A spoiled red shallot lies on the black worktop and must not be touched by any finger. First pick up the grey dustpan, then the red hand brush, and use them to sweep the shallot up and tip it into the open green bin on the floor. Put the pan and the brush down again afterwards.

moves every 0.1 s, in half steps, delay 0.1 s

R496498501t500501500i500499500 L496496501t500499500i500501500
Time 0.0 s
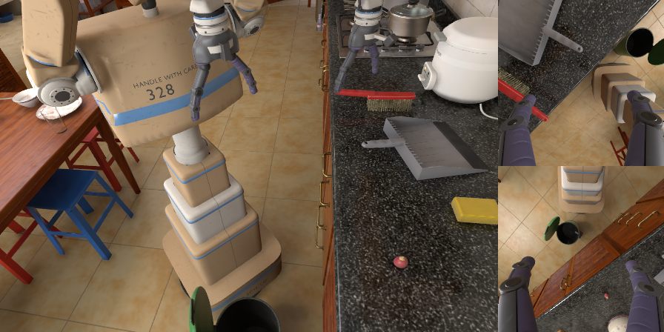C544 R481585388500600500582500557126t500426646i500574647e416517403 L566607438500600500418500443126t500575646i500426647e511522450

R496498501502502500500t500512500i500488500 L508504498500492500500t500488500i500512500
R498500498504504497500 L523518493500478500500i500512500
R501502494505508497500t500510499i500490499 L544538487500460500500t500490500i500511500
R502504491507514496500t500507499i500490499 L567554478500444498500t500493500i500511500
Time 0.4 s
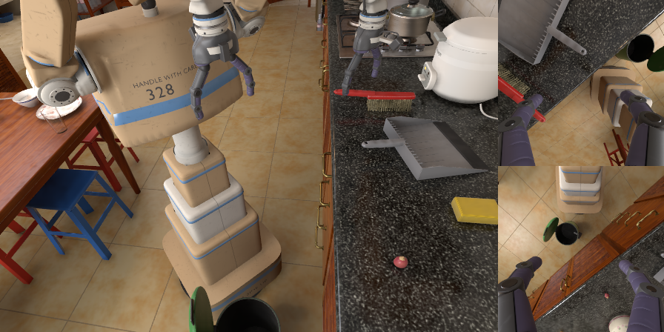C544 R481585388501600502583498555109t500437646i500562647e416517402 L570610437499600500425500434109t500563646i500437647e514524450

R505508487517526492500t500506500i500489500 L583564475500432498500t500494500i500511500e593566495
R510512478526538487500t500505500i500488500 L589568474500426498500t500495500i500511500e598582500
R511516473530544486500t500506500i500488500 L589570474500426498500t500494500i500511500e600594512
R509514476528542486500t500507500i500488500 L583566475500430498500t500493500i500511500e597602527
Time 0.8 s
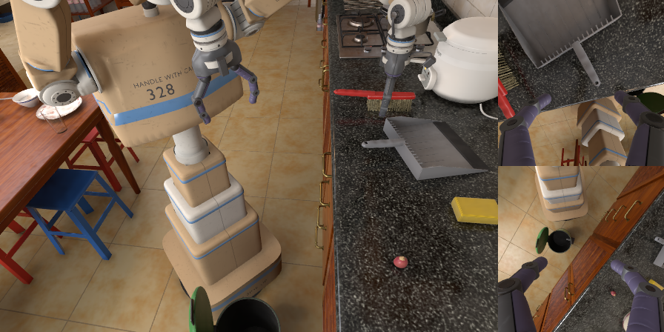C544 R484588384510598515593485534088t500445646i500549647e414518392 L589625431499600501467500406089t500556647i500450647e533536450

R505510483522534489500t500508500i500488500 L568554482497440496500t500492500i500511500e578592531
R502506489517524492500t500508500i500488500 L547536488497458496500t500492500i500511500e553568530
R499502494511516494500t500508500i500495500 L525518495498474498500t500492500i500510500
Rt500508500i500495500 L508504498t500492500i500505500
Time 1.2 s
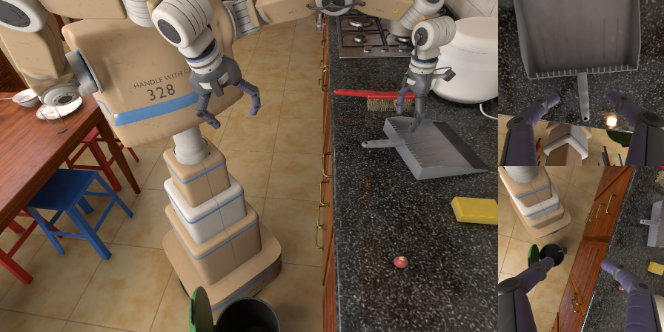C544 R486590381522594527597475509064t500455646i500535647e409522378 L602636427499600500505501400065t500546647i500464647e550554456

Rt500510500 L498498500t500493500i500504500
Rt500501500 L496498501t500497500
Rt500508499i500484497 Lt500492499i500515497
Rt500505500i500499500 Lt500495500i500501500
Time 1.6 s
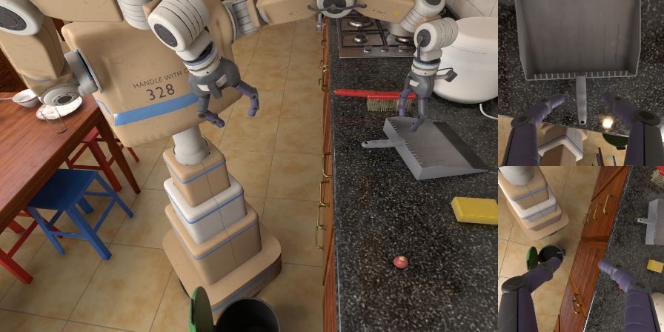C544 R486590381523593527596474507053t500462646i500531647e408523377 L603636427499600500508500400053t500538646i500469647e551556457

Lt500495500
R496498501t500502500 Li500494501
R494498501t500501500 L491494504
R492496502 L489492504
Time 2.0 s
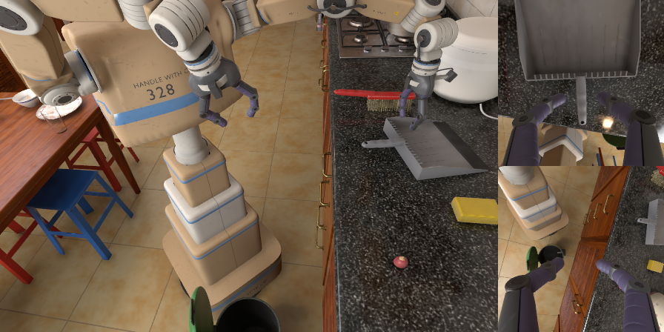C544 R486591381523593527596475507046t500468646i500530647e408523377 L603636427500600500508500400046t500532646i500470647e551556457

hold
hold
hold
R500502498506508499500 L503512504500502498500
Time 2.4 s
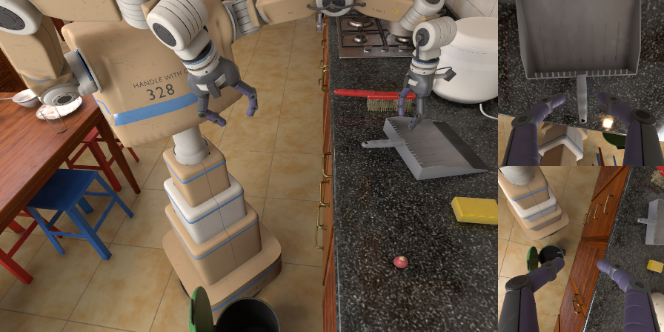C544 R486590381523593527596474507046t500469646i500531647e407523377 L603636427500600500508500400046t500532646i500469647e550555457

R502506491511516496500 L509530504
R505510485516526491500 L507548503502502500500e520556506
R506512480522536489500 L500556502e517562505
R509516476532546485500 L496562501e515564501
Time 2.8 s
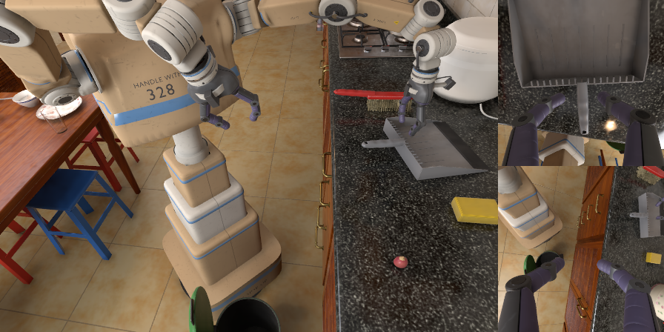C544 R488592379531590532595470490046t500469646i500531647e405526371 L605644427500600501506501400046t500532646i500469647e553561457

R513520473537554482500 L494560501t500494500i500505500e511564506
R514522471537556482500 L493548504e512556508
R515522472537556482500 L493534506t500494500i500506500e505534503
R517522474537556482500 L494532509500500500500t500495500e500520498
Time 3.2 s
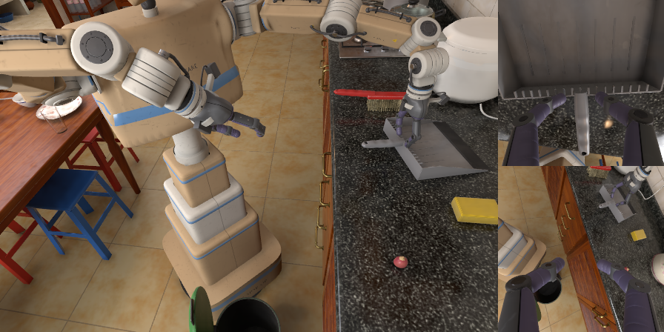C544 R491597372555575537578468446046t500469646i500531647e395537356 L605654427501600500506500400041t500528646i500471646e555572458

R521522475537554482500e459588449 Li500504501
R524522479535552483500e469626447 Li500504501
R522520479531548483500e483660457
R518516480528544486500e502682479 L496532509
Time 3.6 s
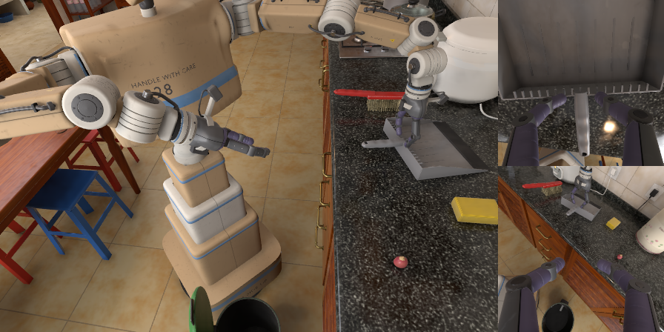C544 R496601367577557528547479414046t500469646i500531647e387558345 L605654427502600499506499400040t500528646i500471646e555572458

R519516482528546486500e522694506 Lt500495500i500499501
R517514482526542487500e535674530 Lt500492498i500510498
R514508487520530490500e532622536 Lt500481494i500527492
R509504494511518494500e522570528 Lt500472488i500540483
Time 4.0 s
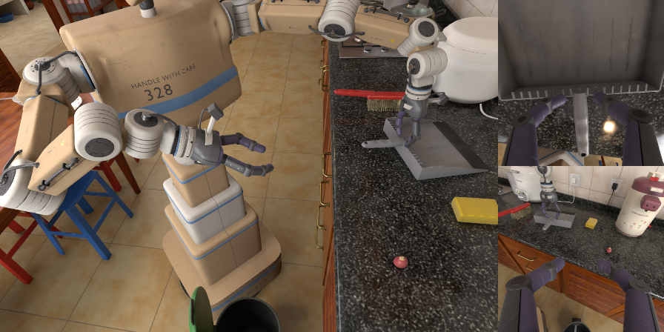C544 R499605362588545513516495401046t500469646i500531647e391595345 L605654426501600499506499400033t500525645i500475644e555573458

R506500501507512496500e516540519 Lt500476490i500532485
R505498503504508497500 L493522507t500487497i500524491
Lt500492499i500517495
R503498504 Lt500496501i500512498
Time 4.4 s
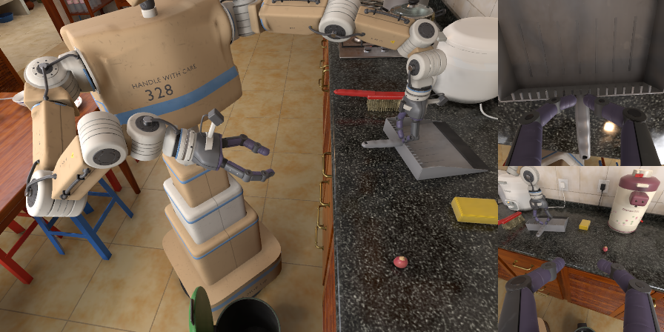C544 R500606360590542507508500400046t500469646i500531647e394606349 L605655427501600499506499400008t500511640i500486641e555573458

R503498504500500500500 Lt500501502i500506500
Lt500505504i500500503
L493524507t500507504i500497503
hold
R505498505
R507498507
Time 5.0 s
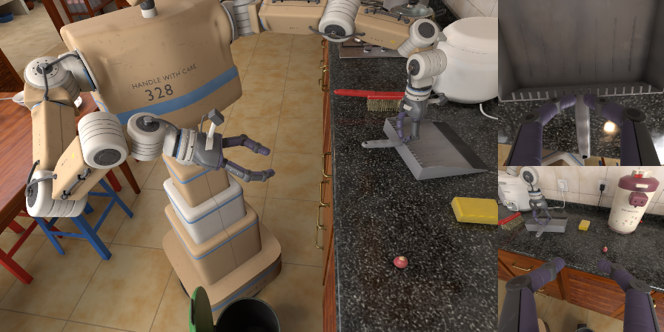C544 R500606360590542507508500400046t500469646i500531647e394606349 L605655427501600499506499400009t500511640i500485642e555573458

hold
hold
L493522507
L495510505e507522507
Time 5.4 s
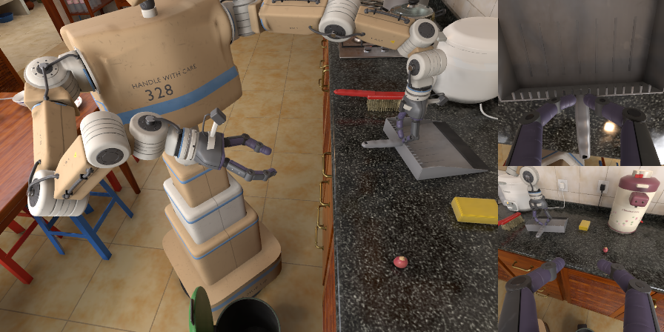C544 R501606361590542507508500400046t500469646i500531647e395606350 L605655427501600499506499400009t500512640i500485642e555573458

L495496503i500497503
L486482503500500502500t500509505i500494503
R496496503 L478474502t500514504i500489503
L474476503500498500500t500514502i500487502
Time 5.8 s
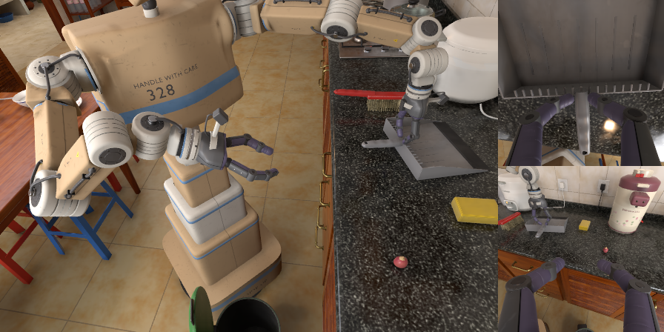C544 R502606361590542507508500400046t500469646i500531647e394606349 L604653427500600500506500400021t500519645i500481645e555573458

L472486504
L480494502500498500500
hold
hold
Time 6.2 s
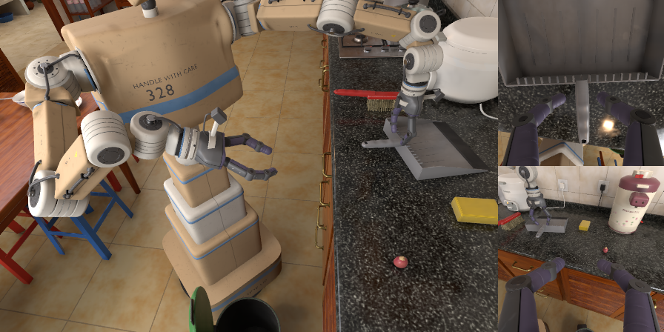C544 R501605361590542507508500400046t500469646i500531647e394606349 L601651427500600500508500400044t500531646i500470647e551567453

Li500499500
L495498503
L495510503
L495522503t500495500i500505500
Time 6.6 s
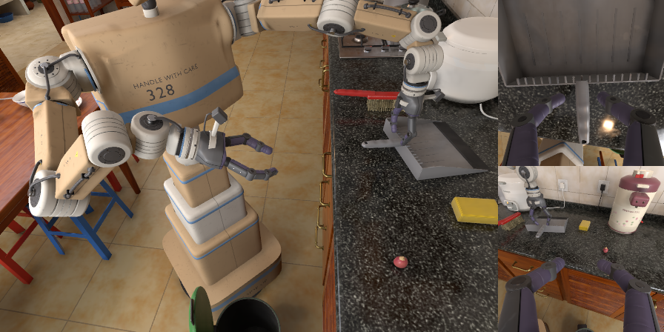C544 R501605361590542507508500400046t500469646i500531647e394606349 L601651427500600500508500400045t500531646i500469647e552567453

L494526501
L494524501t500495500i500505500
L495512503t500495500i500505500
L495502503t500495500i500505500
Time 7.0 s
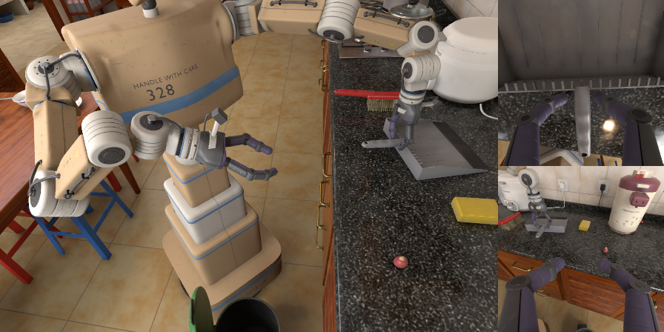C544 R501606361590542507508500400046t500469646i500531647e394606349 L601657427500600500508500400035t500526646i500474647e552571453

Lt500495500i500505500
Lt500495500i500505500
Lt500495500i500505500
Lt500501500i500505500
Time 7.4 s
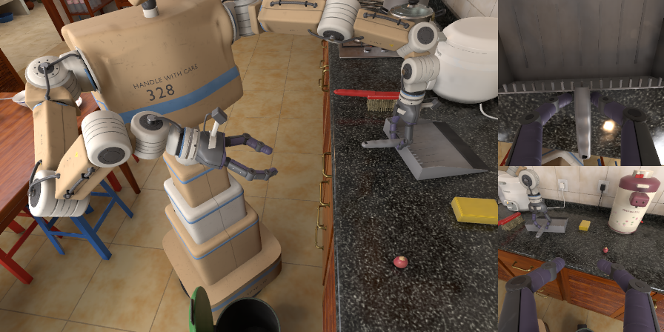C544 R501606361590542507508500400046t500469646i500531647e394606349 L601657427500600500508500400023t500520646i500480647e552572453

Lt500502500i500505500
Lt500494498i500508497
Lt500481493i500522489
Lt500472487i500535479
Lt500471485i500538476
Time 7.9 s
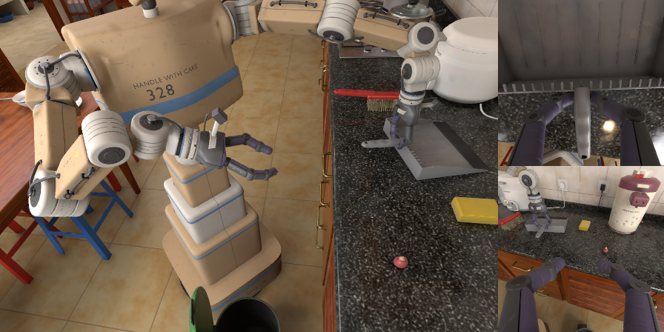C544 R501606361590542507508500400046t500469646i500531647e394606349 L601658427500600500508500400017t500518646i500485646e552572453

Lt500471485i500539476
Lt500472485e500494498
L488492502i500539475
L475486499501500504500
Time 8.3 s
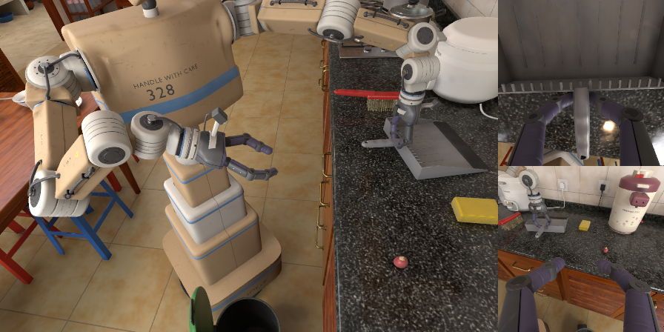C544 R501606361590542507508500400046t500469646i500531647e394606349 L601658427500600500508500400015t500516645i500485646e552571453

L460482492500500508500
L442482487499500506500
L427484482499500504500
L418486478
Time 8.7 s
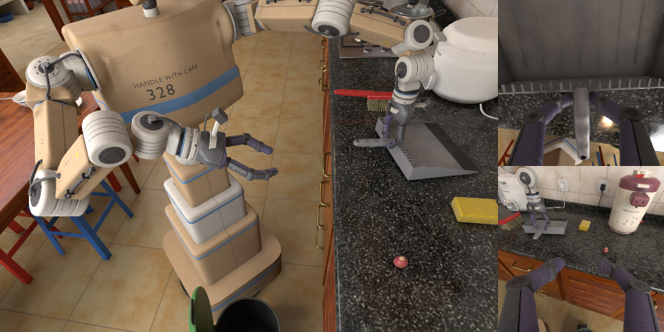C544 R501606361590542507508500400046t500469646i500531647e394606349 L592655425496600499508500400015t500516645i500485646e547566448

L416492476500500502500e439472451
L419494474
L418494470
L421496465
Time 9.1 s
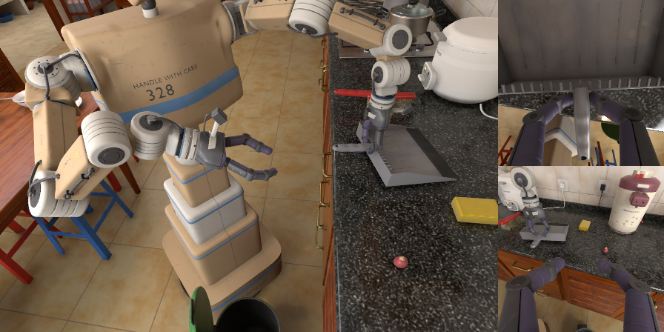C544 R501606361590542507508500400046t500469646i500531647e394606349 L575654419495600499508500400015t500516645i500485646e532559436

L424496458500500502500
L431496453
L438496447
L445496440
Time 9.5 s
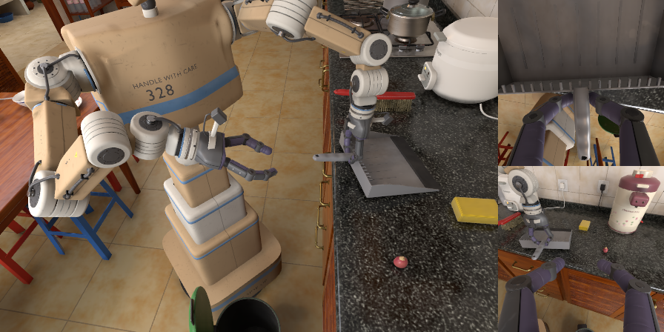C544 R501606361590542507508500400046t500469646i500531647e394606349 L559654409494600500508500400015t500516645i500485646e519557430

L451498432
L463498428
L471500428500500498500
L479506439499500496500
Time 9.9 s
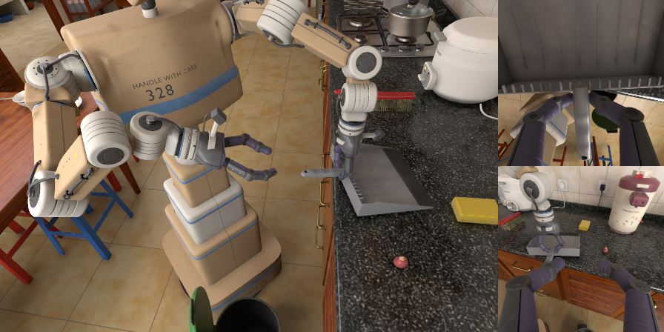C544 R501606361590542507508500400046t500469646i500531647e394606349 L550654394494600500508500400015t500516645i500485646e515559427

L486508452499500494500
L492510469498500492500
L494508483498500492500t500482493i500526488
Lt500497499i500505499
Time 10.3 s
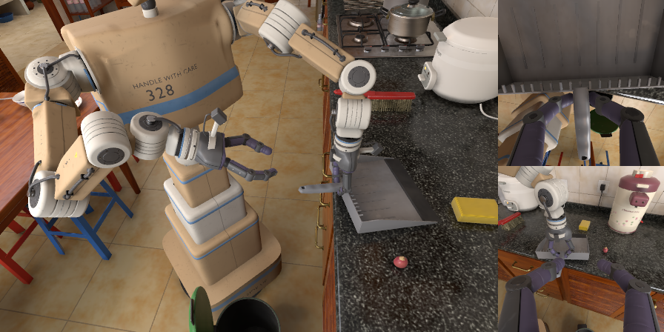C544 R501606361590542507508500400046t500469646i500531647e394606349 L547657384499600500508500400015t500516645i500485646e515564426

L498494502t500502500i500499500
Lt500503500i500497500
Lt500507499i500492499
Lt500516500i500483500
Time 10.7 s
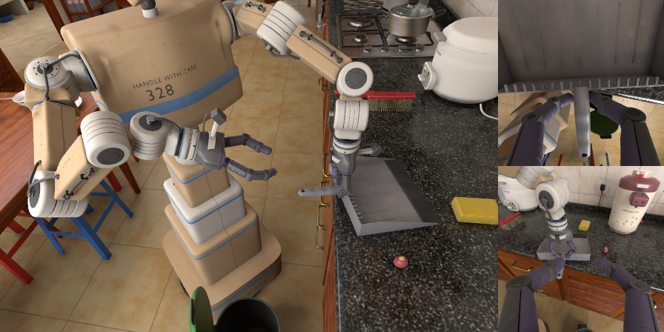C544 R501606361590542507508500400046t500469646i500531647e394606349 L547657384500600500508500400022t500520646i500482646e514564426

Lt500513500i500486500
Lt500507500
Li500497500
hold
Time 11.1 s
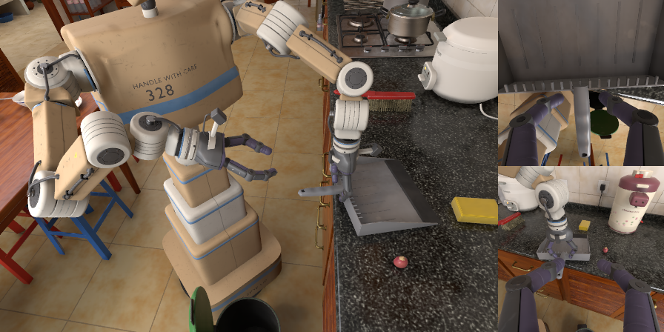C544 R501606361590542507508500400046t500469646i500531647e394606349 L547657384500600500508500400050t500533646i500467646e514564426

hold
L501498504
L503498505
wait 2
L497494505
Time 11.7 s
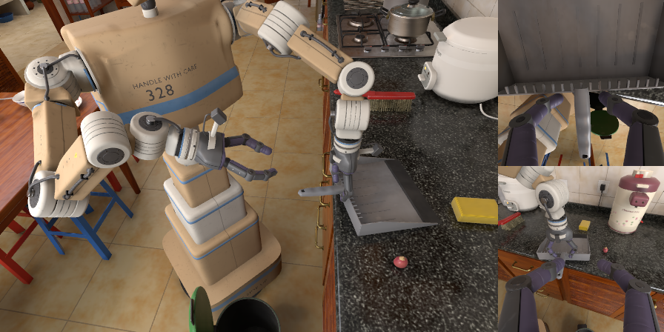C544 R501606361590542507508500400046t500469646i500531647e394606349 L548657384500600500508500400050t500533646i500467646e515564426

L497476505
L499452504
L506430511496494503500
L521420522491484504500
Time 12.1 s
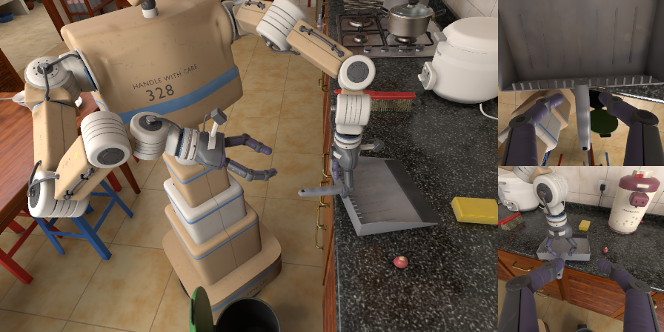C544 R501606361590542507508500400046t500469646i500531647e394606349 L548652384500600500508500400050t500533646i500467646e514561426

L550430545477466507500e510452520
R503498505 L575450566465450509500t500504500i500496500
R517502513 L590460580459440508500
R531506522 L595468583458438505500
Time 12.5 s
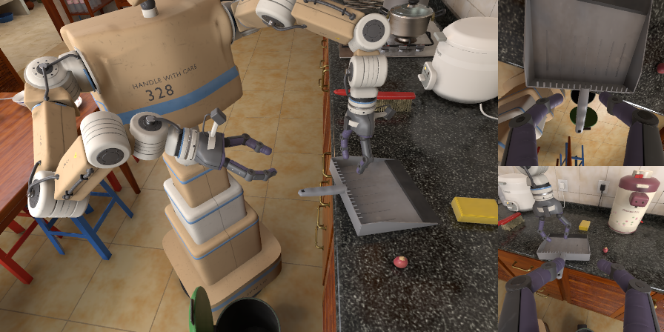C544 R501606361590542507508500400046t500469646i500531647e395606350 L558638392498599483532485406051t500534646i500466646e515550431

R542510528 L592474581463444497500
R550514533 L591476584467448490500
R552514534 L584482581474454481500
R552514534 L582490581481460469500e515494513
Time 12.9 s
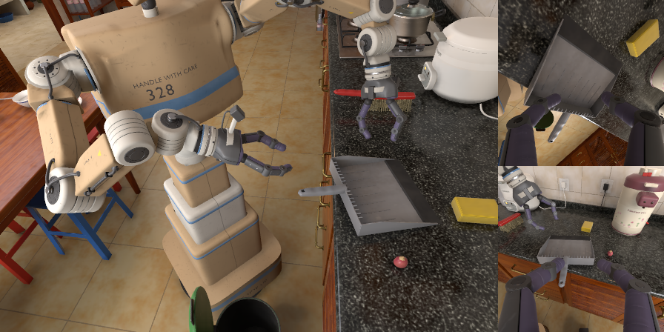C544 R510608366590542507508500400046t500469646i500531647e402607353 L579632408512589457566460437057t500537646i500463646e524542439

R552514532 L580496584493466456500
R550512533 L574502583503472446500
R550514533 L568506582512480438500
R552514534 L564508583519488435500
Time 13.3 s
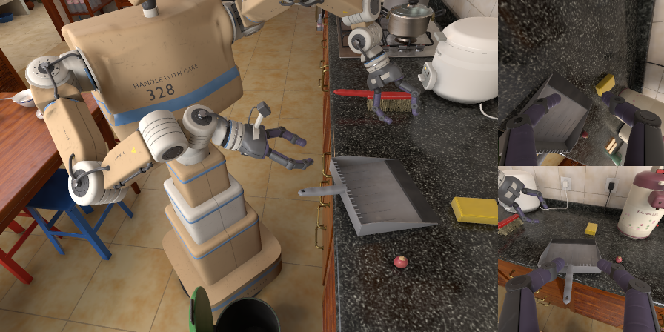C544 R523612373590543507508500400046t500469646i500531647e412609358 L598631426548577457565436458057t500537646i500463646e525543439

R552514534 L553502581524498438500e499576465
R548512533 L543496579525508444500
R541508528 L530490576528516449500
R531506522 L521486573532524455500
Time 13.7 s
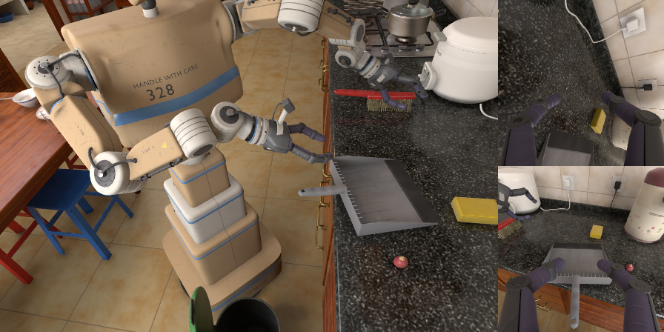C544 R535616380590543507508500400046t500469646i500531647e421608365 L612631445579553468533421449057t500537646i500463646e526557433

R515502511 L515482574536526464500
L512480577539524472500
R496496501 L506476570539520480500
L501478557534514487500e496712570
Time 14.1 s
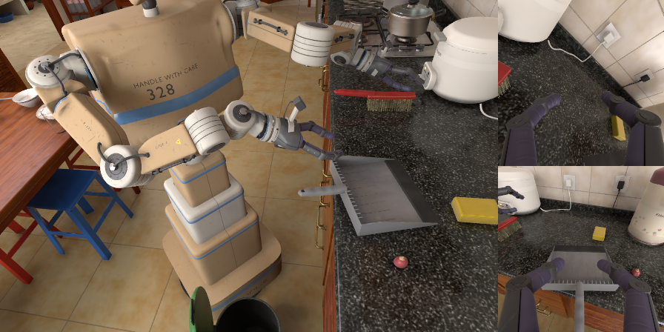C544 R540617383590542507508500400046t500469646i500531647e424608368 L617628461586539466501433426057t500537646i500463646e533583434

L496480548533514491500e487690599
L493478557537514492500e486662633
L491476565544512495500e494620652
L492476569551510498500
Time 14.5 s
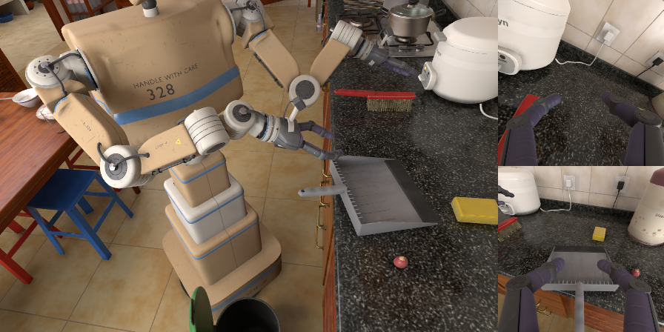C544 R540617383590542507508500400046t500469646i500531647e424608368 L618624472585542468488456411057t500537646i500463646e531626456

L492474569553508499500
R496498501 L491476557545506499500
L492480542533504499500
L493488524518502500500
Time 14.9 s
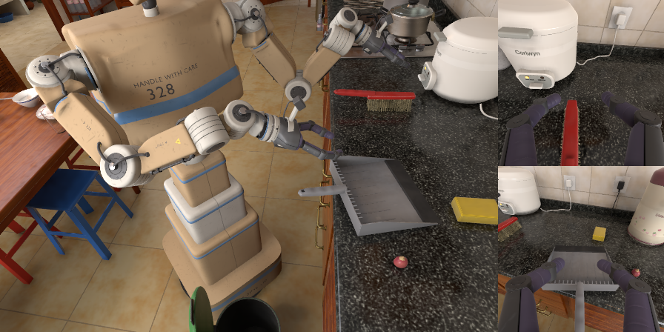C544 R539617383590542507508500400046t500469646i500531647e424608368 L617621487583552480482491402057t500537646i500463646e533638492

hold
L496494503502500498500
hold
hold
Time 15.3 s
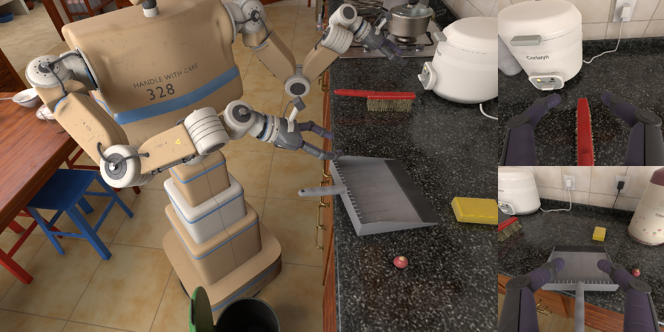C544 R539617383590542507508500400046t500469646i500531647e424608368 L617620490583553484481500402057t500537646i500463646e533638498

hold
L496496499
R492496500 L495496497
R491496498
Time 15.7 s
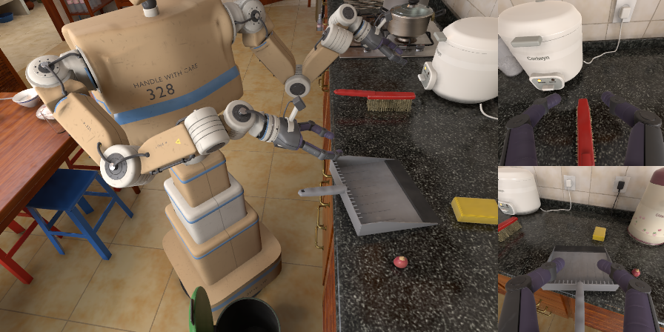C544 R539617383590542507508500400046t500469646i500531647e424608368 L617620490583553484481500402057t500537646i500463646e533638498

hold
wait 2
R496500501 L496498499
R496512501e502510500 L496510499e499516484
R496528501e504528499 L496526501e497536474
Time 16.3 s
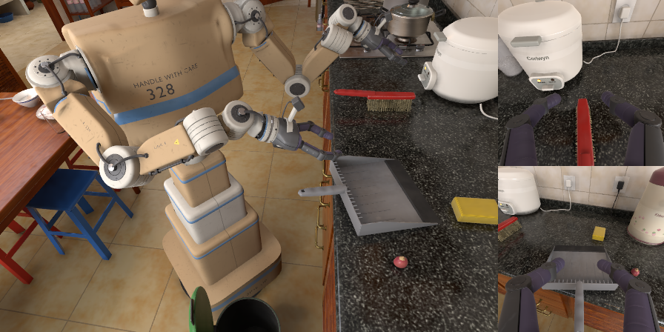C544 R539617383590542507508500400046t500469646i500531647e424608368 L617620489583553484481500402057t500537646i500463646e533638498

R496540501e502542500 L498540500e496546470
R498550500e500548502 L498550500e490550463
R498546500e502546502 L496544501500500500500e492546471
R496542501e502544500 L496540501e496544480
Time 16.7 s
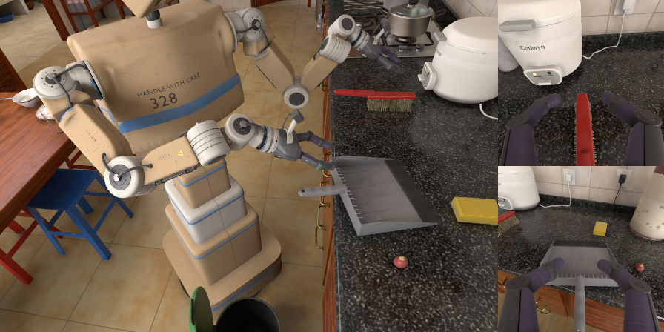C544 R539626383590542507508500400046t500469646i500531647e424617368 L617629489583553484481500402057t500537646i500463646e531647492

R496534501e504540499 L496536501e500542488
R496536501e504540499 L496536501e499542486
R496534501e504540499 L498534500e502540487
R496524501e505534497 L498524500e507538496
